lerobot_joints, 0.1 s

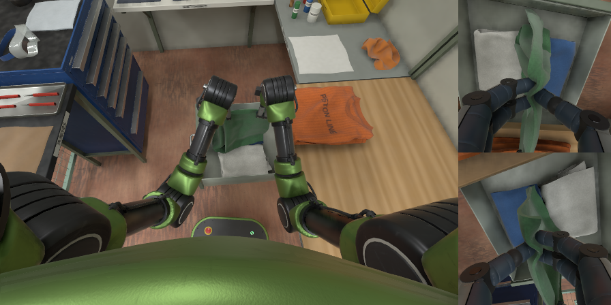R joints -16 11 115 -10 -82 -161, 559 -97 940, 8 8 -99, -99 7 -7, 0, tips 0 -7 142, 12 9 144, -12 8 144. L joints -25 12 114 -21 -86 -148, 543 41 940, 8 -7 -99, 98 19 6, 0, tips 0 8 142, 12 -9 145, -12 -9 145. Torso joints 608. Base. Head 3 66. Camera 92 3 1591, 40 2 -91, 5 -100 0
{"right_j1.pos": -16.0, "right_j2.pos": 10.5, "right_j3.pos": 115.2, "right_j4.pos": -10.5, "right_j5.pos": -82.5, "right_j6.pos": -160.8, "right_grip.pos": 0, "right_thumb_x.pos": 0.0, "right_thumb_y.pos": -7.0, "right_thumb_z.pos": 142.0, "right_index_x.pos": 11.5, "right_index_y.pos": 9.1, "right_index_z.pos": 144.5, "right_middle_x.pos": -11.5, "right_middle_y.pos": 7.7, "right_middle_z.pos": 144.4, "left_j1.pos": -25.2, "left_j2.pos": 11.6, "left_j3.pos": 113.8, "left_j4.pos": -20.7, "left_j5.pos": -85.9, "left_j6.pos": -148.4, "left_grip.pos": 0, "left_thumb_x.pos": 0.0, "left_thumb_y.pos": 7.8, "left_thumb_z.pos": 142.4, "left_index_x.pos": 11.5, "left_index_y.pos": -8.8, "left_index_z.pos": 144.7, "left_middle_x.pos": -11.5, "left_middle_y.pos": -8.9, "left_middle_z.pos": 144.7, "t1.pos": 608.3, "forward.pos": 0.0, "left.pos": 0.0, "turn_left.pos": 0.0, "pan.pos": 2.9, "tilt.pos": 66.0}

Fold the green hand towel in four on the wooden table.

{"right_j1.pos": -15.4, "right_j2.pos": 12.6, "right_j3.pos": 108.4, "right_j4.pos": -10.2, "right_j5.pos": -77.5, "right_j6.pos": -160.4, "right_grip.pos": 0, "right_thumb_x.pos": 0.0, "right_thumb_y.pos": 3.8, "right_thumb_z.pos": 136.8, "right_index_x.pos": 11.5, "right_index_y.pos": 0.3, "right_index_z.pos": 140.6, "right_middle_x.pos": -11.5, "right_middle_y.pos": -1.1, "right_middle_z.pos": 140.3, "left_j1.pos": -23.4, "left_j2.pos": 13.2, "left_j3.pos": 107.6, "left_j4.pos": -19.8, "left_j5.pos": -80.8, "left_j6.pos": -148.2, "left_grip.pos": 0, "left_thumb_x.pos": 0.0, "left_thumb_y.pos": -4.1, "left_thumb_z.pos": 136.6, "left_index_x.pos": 11.5, "left_index_y.pos": 0.9, "left_index_z.pos": 140.6, "left_middle_x.pos": -11.5, "left_middle_y.pos": 1.0, "left_middle_z.pos": 140.5, "t1.pos": 608.3, "forward.pos": 0.1, "left.pos": 0.1, "turn_left.pos": 0.0, "pan.pos": 2.9, "tilt.pos": 66.0}
